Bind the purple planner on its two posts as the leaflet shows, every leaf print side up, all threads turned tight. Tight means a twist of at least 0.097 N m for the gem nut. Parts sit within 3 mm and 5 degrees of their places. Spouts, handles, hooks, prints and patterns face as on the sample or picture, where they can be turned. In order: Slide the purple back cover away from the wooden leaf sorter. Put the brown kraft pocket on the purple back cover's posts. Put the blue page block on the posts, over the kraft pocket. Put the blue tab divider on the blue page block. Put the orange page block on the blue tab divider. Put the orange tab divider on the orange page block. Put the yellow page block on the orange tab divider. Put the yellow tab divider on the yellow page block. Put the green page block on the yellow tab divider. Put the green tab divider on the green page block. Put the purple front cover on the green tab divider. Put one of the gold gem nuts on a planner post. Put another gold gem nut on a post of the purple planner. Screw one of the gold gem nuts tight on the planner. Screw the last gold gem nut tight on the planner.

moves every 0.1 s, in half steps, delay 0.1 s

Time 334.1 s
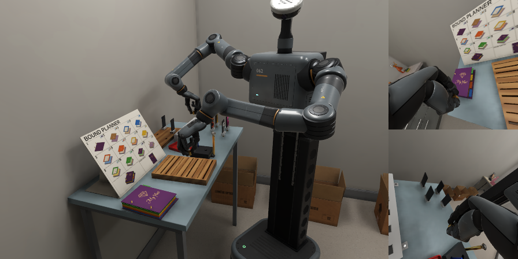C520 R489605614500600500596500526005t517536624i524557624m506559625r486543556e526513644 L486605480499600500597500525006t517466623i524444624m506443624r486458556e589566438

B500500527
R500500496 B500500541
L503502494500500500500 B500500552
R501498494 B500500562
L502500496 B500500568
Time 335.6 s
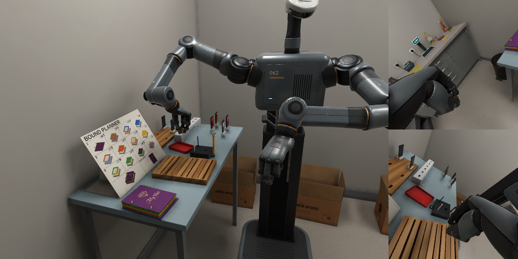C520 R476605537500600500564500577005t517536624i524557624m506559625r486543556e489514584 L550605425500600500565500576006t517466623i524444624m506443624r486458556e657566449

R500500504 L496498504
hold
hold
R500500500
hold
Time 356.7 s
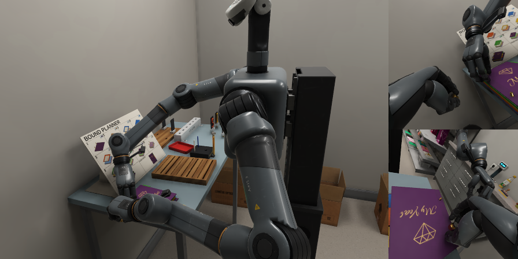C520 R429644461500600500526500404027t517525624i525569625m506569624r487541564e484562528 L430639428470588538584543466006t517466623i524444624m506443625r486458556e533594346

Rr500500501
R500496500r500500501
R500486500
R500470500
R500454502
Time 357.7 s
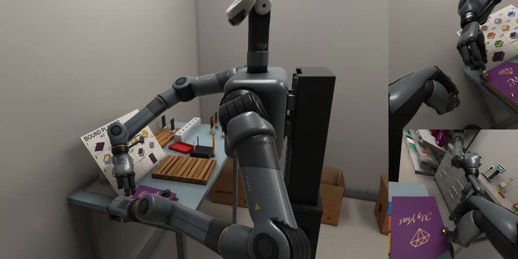C520 R429633461500600500527500404026t517525624i525568625m506568624r487540567e484555532 L430639428470588538584543466006t517466623i524444624m506443625r486458556e533594346

hold
hold
R489496505498504500500t500501500i500499500 L504492502502504502500
R475490512496510500500t501509498i500495499m500497499r500500499 L506484505506508505500
R462484522492518501500t500502500i500497500m500498500r500499500 L507472507509516509500
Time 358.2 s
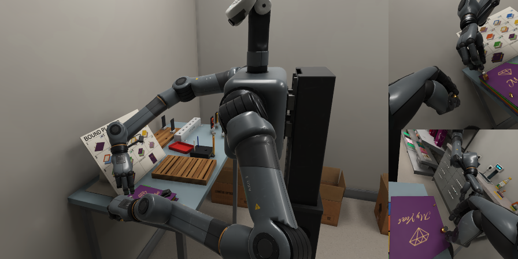C520 R427632462500600499524499403025t517526624i525568625m506568624r487540567e484555532 L430638429470587539582544465006t517466623i524444624m506443624r486458556e533594345

R453480527490526501500t500506498i500497499m500497499r500500499 L511464509511524513500
R455480530486530501500t501514496i499493498m500493498r500500497 L515464512513530515500
R463482528484532500500t500501500i500499500m500499500r500501500 L515468514513534515500
R473486525484534500500t501504499i500497499m500498499r500500499 L513472513511534513500
R480488524486534501500t499491503i500504502m500503502r500500502 L513474513509536511500
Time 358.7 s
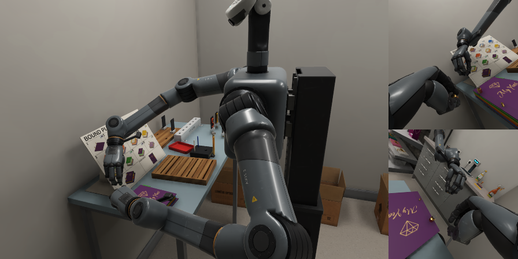C520 R416627468498599487499487401009t517536621i525561624m506563623r487541565e486557537 L433629432472579555565558451006t517466623i524444624m506443624r486458556e529585339

R486490521486534501500 L515476516507536509500
R492492519484534500500 L515478516503538508500
R496494518484534500500i500501500 L514480518499538508500
R500496516484534500500 L512482517497538508500
R505496515484534500500 L514484519491536505500
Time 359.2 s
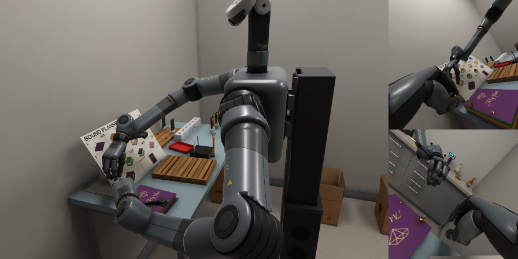C520 R413624473492596475468473409019t517529624i525565625m506565625r487540566e493559548 L438623436486575565540564435006t517466623i524444624m506443624r486458556e515573333

R507496513484534500500 L514486519487536505500
R511498511484534502500 L516486522483534504500
R515500512484534500500 L516488522480532504500e439454510
R519500512486534501500 L518490522476528504500
R521500510486534501500 L516494522472524503500
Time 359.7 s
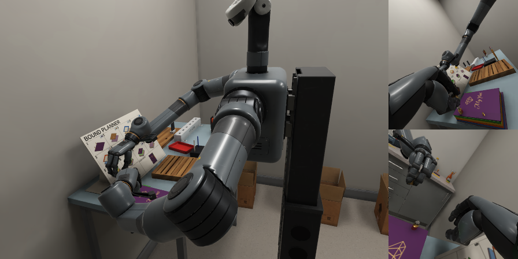C520 R416624477481592465442461429019t517529624i525565625m506565625r487540566e504564559 L443620442502584555514554417006t517466623i524444624m506443624r486458556e497560334

R523502506484532500500 L518496522468520503500
R528504505484532500500 L518500524466516503500
R530506505484534500500 L518504524466512503500
R534506503484534500500 L518506524463506504500
R538508502484534500500 L518514524463502506500t500484495i500508497m500509496
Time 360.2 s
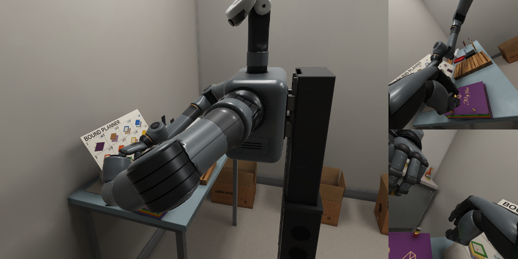C520 R422624478469586460424452457019t517529624i525565625m506565625r487540566e516572566 L448621447506596526499526403006t517466623i524444624m506443624r486458556e483549340

R542508500486534501500 L518520524465498507500
R544510498486534501500 L514522519473496505500
R546510499484534502500 L507520513481496504500
R553512495484534502500 L504516504
R559512494486534501500 L502510500496498500500
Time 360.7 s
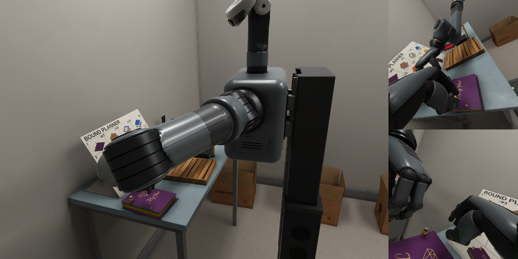C520 R434627479455580460415448490019t517529624i525565625m506565625r487540566e533586566 L451627451500600501500501400006t516466623i524445624m506443624r486458556e472546348

R565514490486532501500e565548476
R572518487484532500500e567544472 L500502500
R578522486486532501500e569542469
R578522486488528501500
R566522486490520499500 Lt503484494
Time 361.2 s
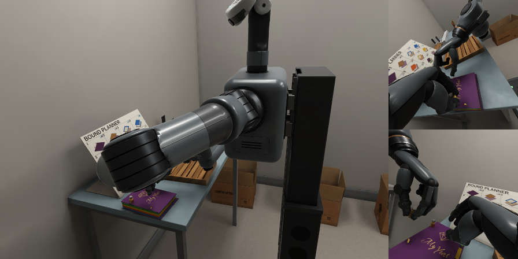C520 R453631476443574465418448523019t517529624i525565625m506565625r487540566e551599559 L451628450500600500500500400006t516466623i524445624m506443624r486458556e471547348

R545518488494512499500
R523514494498506500500
R506512499
R500508500
hold
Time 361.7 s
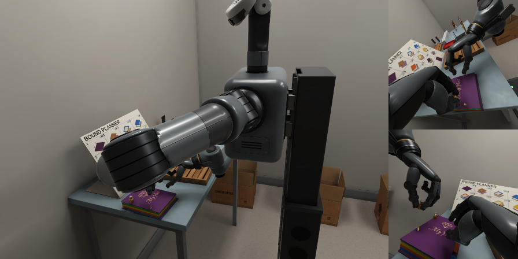C520 R461635474440573467420449532019t517529624i525565625m506565625r487540566e561603554 L451628450500600500500500400006t517466623i524445624m506443624r486458556e471547348

hold
hold
R498510500 L498510500
R496520500 L494520499
R494528499 L492526499
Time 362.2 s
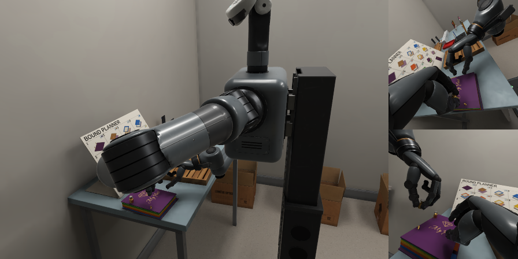C520 R461637474440573467420449532019t517529624i525565625m506565625r487540566e560604554 L451629450500600500500500400006t517466623i524445624m506443624r486458556e471547349

R494532499e490506495 L494524499
R496528502e490504497 L498516500
R498520502e494502497 L498508500
R500514500 L500504500
R500514500t500498500 L500504500
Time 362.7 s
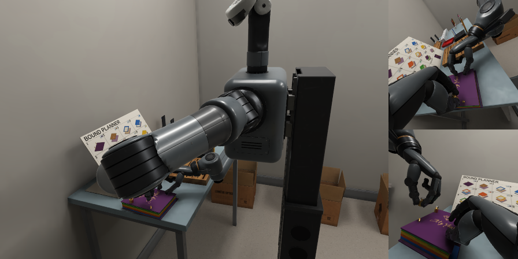C520 R459643474440573467420449532017t518531623i525565625m506565625r487540566e559605553 L450634450500600500500500400006t517466623i524445624m506443624r486458556e470550349

R498514500 L498504500
R496514500t498494501
Rt497492502
Rt497490502
Rt496488503
Rt496487503
Rt495486503
Rt495485503
Rt494484503
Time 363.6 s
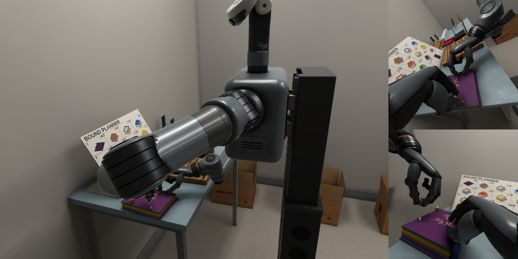C520 R459644474440573466420449532014t519534623i525565625m506565625r487540566e559605552 L450634450500600500500500400006t517466623i524445624m506443624r486458556e470550350

Rt494483502
Rt494482502
Rt494481502
Rt494481502 L498502502
R502514502502500498500t494480502
Rt493479502 L498500500
hold
Rt493478502 L498502500
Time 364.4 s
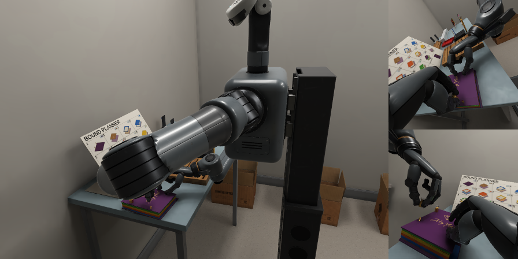C520 R459644474440573467420449532016t518532623i525565625m506565625r487540566e559605552 L449634450500600500500500400006t517466623i524445624m506443624r486458556e470551350

Rt493477501 L500508500
L500514500
Rt492476501 L500520500
L502524500
Rt492476502 L502524500
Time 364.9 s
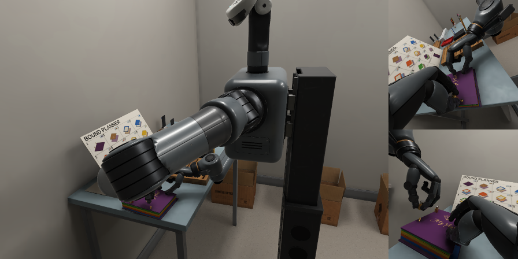C520 R459644474440573467420449532017t518531623i525565625m506565625r487540566e559605552 L450637450500600500500500400006t517466623i524445624m506443624r486458556e469552350

L502518500
Rt492475502 L500512500
Rt492475501 L498510500
L498508500
R502518500 L498508502
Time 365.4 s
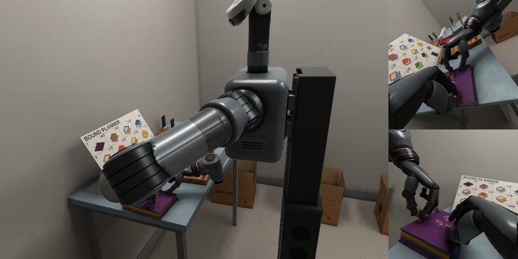C520 R459643474440572467420448532018t517530624i525565625m506565625r487540566e559605552 L450641450500600500500500400006t517466623i524445624m506443624r486458556e469555351

Rt492475500 L498508502
L498508502
L498508502
Rt492475501 L498508500
L498510500
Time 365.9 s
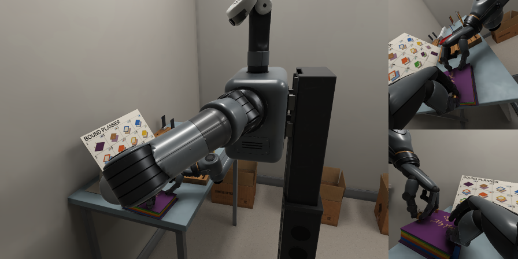C520 R459643474440572467420448532019t517529623i525565625m506565625r487540566e559605552 L450643450500600500500500400005t517466623i524445624m506444624r486458556e469556351

hold
hold
hold
L500504500
L500500500
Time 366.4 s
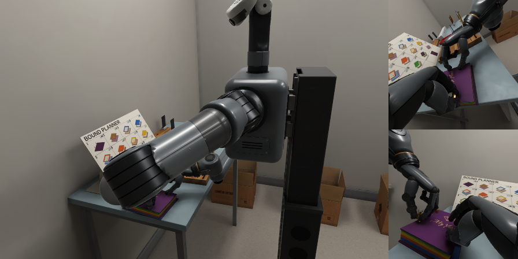C520 R459643474440572467420448532019t517529623i525565625m506565625r487540566e559605552 L450643450500600500500500400005t517467623i524445624m506445623r486458556e469556351

L498496500
L498490500
Rt492476501 L498490502
L500492502
hold
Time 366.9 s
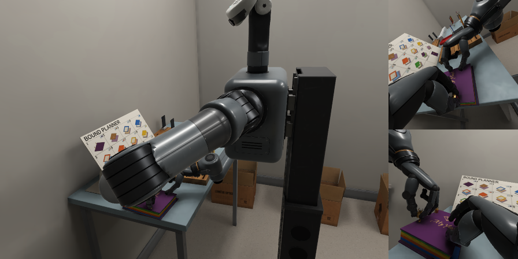C520 R459643474440572467420448532019t517529623i525565625m506565625r487540566e559605552 L450642450500600500500500400005t517466623i524445624m506444624r486458556e469555351

Rt493477501
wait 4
L500502500
Rt493478502 L500504502
L500506502
L498506502
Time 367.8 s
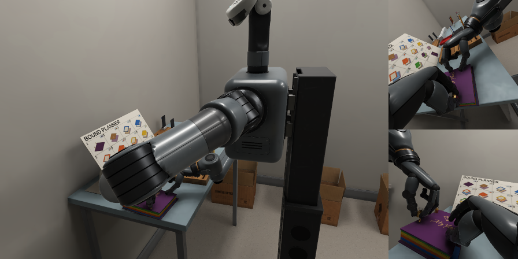C520 R459643474440572467420448532019t517529623i525565625m506565625r487540566e559605552 L450642450500600500500500400005t517466623i524445624m506444624r486458556e469555351

L498508502
L496510502
L498508502
L498506502
Rt493477500 L498506500
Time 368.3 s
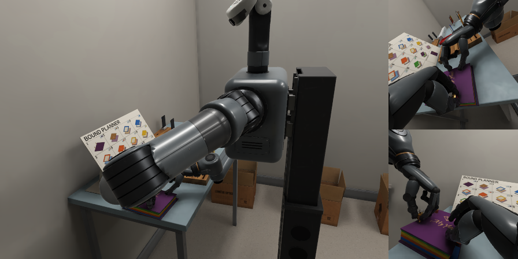C520 R459643474440573467420449532018t517530624i525565625m506565625r487540566e559605552 L450643451500600500500500400005t517466623i524445624m506444624r486458556e468556352

L498506498
hold
R502518502
L498500500
Rt492477501
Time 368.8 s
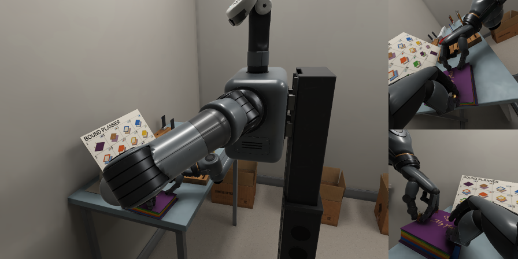C520 R459643474440573467420449532019t517530623i525565625m506565625r487540566e559605552 L450644451500600500500500400005t517466623i524445624m506444624r486458556e468556352

hold
L498502500
L498504500
Rt492478501 L498504500t501484495i500508497m500507497
L498504500500504500500
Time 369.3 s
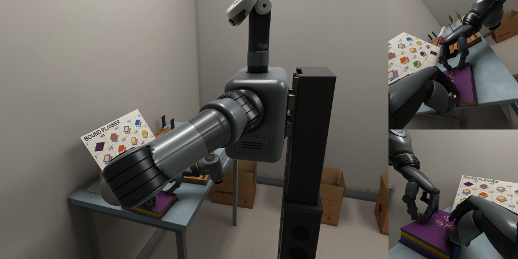C520 R459643474440573467420449532019t517529623i525565625m506565625r487540566e559605552 L450644451500600500500500400005t517466623i524445624m506444624r486458556e468557352

L498502500500522500500
L498502498500546500500
L496502498500574500500
L496502498500596500500
L496502498500606500500
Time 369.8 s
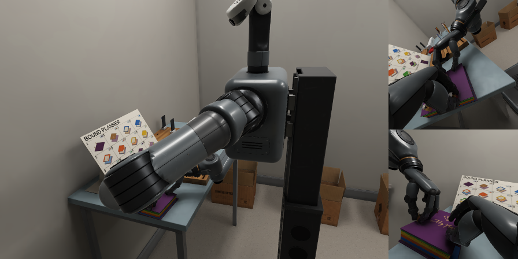C520 R459643474440572467420449532019t517530623i525565625m506565625r487540566e559605552 L450645450500600500468500405005t517466623i524444624m506444624r486458556e467561354

Rt492478502 L498502500500608500500
L498502500500608500500
L496502500500608500500
L496502500498608500500
L498502500498608502500
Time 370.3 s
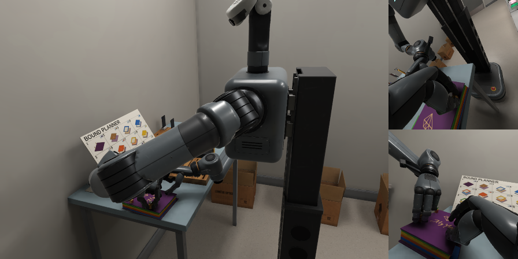C520 R459643474440573467420449532019t517530623i525565625m506565625r487540566e559605552 L450645450500600501406501465005t517466623i524444624m506444624r486458556e456567373

L498502502500608502500
L498502502500608500500
Rt491478501 L498502502498606502500
L498504502498608502500
L498502502500608500500
